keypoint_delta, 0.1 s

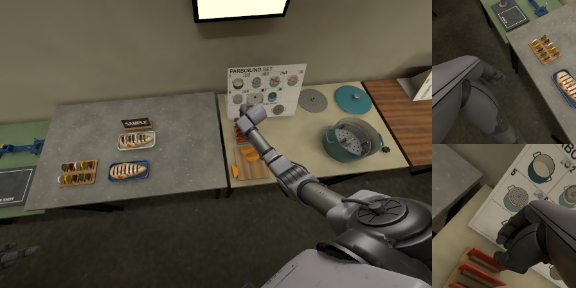R 148 825 521, 0 100 0, -9 0 100, 12, tips 15 34 124, 22 61 125, 5 61 125, -11 40 66, -27 37 59. L -468 487 -63, 40 86 32, 90 -44 6, 96, tips 15 12 123, 26 -105 124, 5 -106 125, -16 -106 122, -40 -102 103. Base. Head -35 66. Camera 933, 0 91 41, 100 0 0

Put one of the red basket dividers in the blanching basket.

R500500500500501497500500506t500498500i500501500m500500500r500500501l500500500 L500500500t500500500i500500500m500500500 B500500500
